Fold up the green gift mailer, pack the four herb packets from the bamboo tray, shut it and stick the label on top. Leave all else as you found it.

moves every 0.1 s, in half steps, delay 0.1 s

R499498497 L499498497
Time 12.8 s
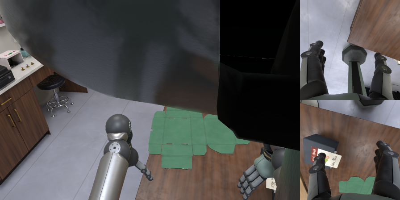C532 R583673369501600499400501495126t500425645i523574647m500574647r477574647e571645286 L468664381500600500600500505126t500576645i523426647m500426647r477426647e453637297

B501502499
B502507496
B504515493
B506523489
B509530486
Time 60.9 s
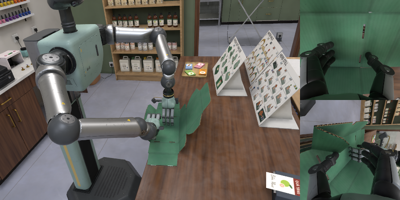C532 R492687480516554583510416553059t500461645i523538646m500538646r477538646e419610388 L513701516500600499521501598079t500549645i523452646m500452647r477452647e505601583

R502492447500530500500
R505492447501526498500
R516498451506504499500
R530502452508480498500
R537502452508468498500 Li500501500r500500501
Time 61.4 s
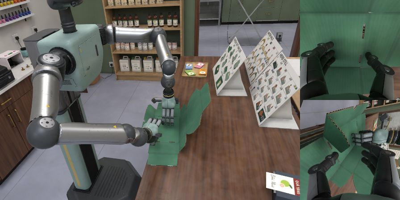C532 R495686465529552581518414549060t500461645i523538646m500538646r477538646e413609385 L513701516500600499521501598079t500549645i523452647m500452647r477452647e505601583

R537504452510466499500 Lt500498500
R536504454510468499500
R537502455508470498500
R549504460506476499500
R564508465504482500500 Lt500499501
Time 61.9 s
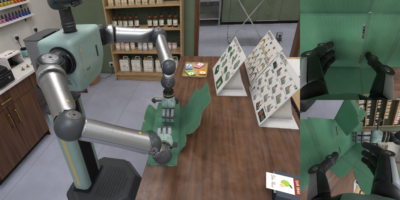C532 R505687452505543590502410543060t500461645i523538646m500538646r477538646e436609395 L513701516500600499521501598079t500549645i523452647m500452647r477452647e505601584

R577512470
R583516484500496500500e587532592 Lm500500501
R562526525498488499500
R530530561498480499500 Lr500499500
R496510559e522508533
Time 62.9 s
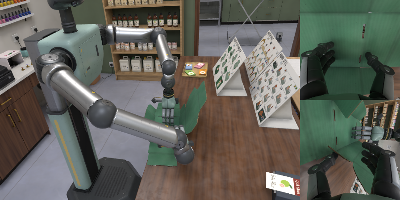C532 R515688458497542591499409542061t500460645i523538646m500538646r477538646e448612406 L513701516500600499521501598079t500549645i523453647m500452647r477452646e505601584

R487488570503518499500t500501500
R506500570508522498500
R524510564513526494500t500502500 Lt500500501
R538522549517526492500
R546530536517522492500
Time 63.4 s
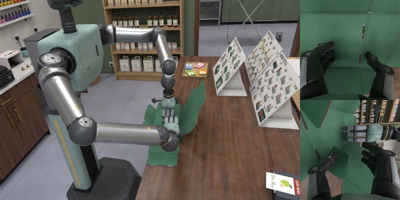C532 R515687477517536592504407536060t500460645i523538646m500538646r477538646e432626399 L513701516500600499521501598079t500549645i523452646m500452647r477452646e505601583

R532522520510514495500
R510506506 L494520506
R476484485496496502500
R450468467490486505500 Lt500501500
R456472456487482506500t500499500
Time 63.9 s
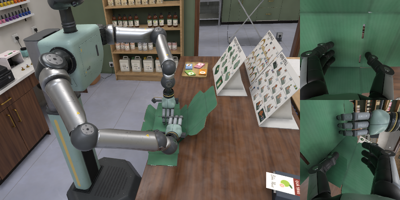C532 R517688478523532592505405532059t500461645i523538646m500538646r477538646e430626398 L513701516500600499521501598079t500549645i523452646m500452647r477452646e505601583

R474486455488482504500
R485492456490482505500
R487492457490482505500
R491494473493488503500 Lr500500501
Li500499501
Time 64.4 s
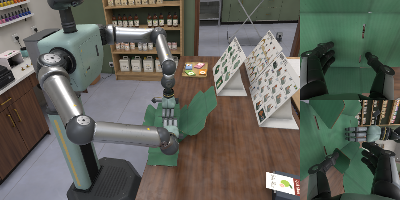C532 R510685466507542591503409541059t500461645i523538646m500538646r477538646e434616397 L513701516500600499521501598080t500549645i523452646m500452646r477452646e505601583

R499500502 Lt500501501
hold
Li500498500
Lr500499500
R500488493496502500500 L498504515496500502500
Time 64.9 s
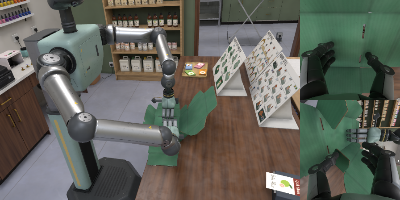C532 R510685465506542591503409542059t500461645i523538646m500538646r477538646e435616397 L513701516500600499521501598080t500550645i523452647m500452647r477452647e505601583

R498468473489504498500 L503478533490500501500
R497466463483510497500 L510460544481496500500t500502500i500500499
R498486461475514494500 L515458544471494498500i500501500
R498510461469518493500 L517468544464492497500t500500499
R504518460466520493500 L520476543462492497500
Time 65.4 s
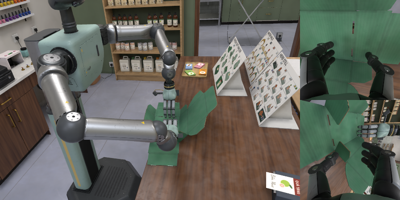C532 R511682455517557580505418558059t500461645i523538646m500538646r477538646e426610390 L516693525501598479518520596081t500550645i523451647m500452647r477452647e500599609

R506520459468518494500 L521478542462494497500
R508520458469518493500 L520480543462494497500
R520530453483520489500 L520480543463492496500
R544542448505520484500 L517480544463492496500
R546548453514516485500 L519480545463492496500
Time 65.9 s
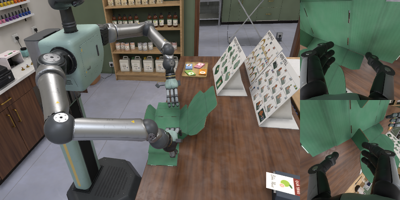C532 R517690442535568564510429569059t500461645i523538646m500538646r477538646e421611388 L522687536507585447513552584081t500550645i523452647m500452647r477452647e484602637

R524538477 L522484544463492496500
R505520496 L536502544466490493500e451508545
L559530546469486490500e469520523
L556542535476488490500e488528504
L526536519490492494500
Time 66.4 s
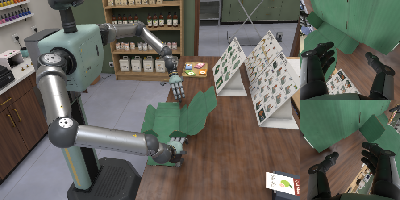C532 R520695439540564565510426567059t500461645i523538646m500538646r477538646e421615389 L534690547518565426510574567081t500550645i523452647m500452647r477452647e473607648

R497500501 L503520502
hold
L497502498500500500500
L497500501
hold
